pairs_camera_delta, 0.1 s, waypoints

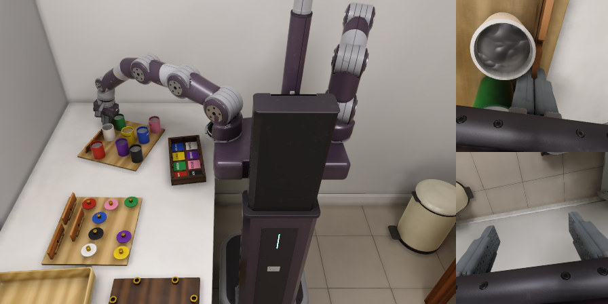R 443 -131 1591, -1 75 67, -100 0 -1, 94. L -535 -121 1665, -21 69 70, -93 -36 8, 6. Base. Camera 1072, 1 -74 -67

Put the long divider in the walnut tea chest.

R: position x=+0 y=+0 z=+0 rotation rx=+0.1 ry=+0.0 rz=+0.0 | L: position x=+1 y=-1 z=-1 rotation rx=-0.4 ry=+0.0 rz=-0.8 grip=-2 | base forward=+0 left=+0 turn_left=+0.0
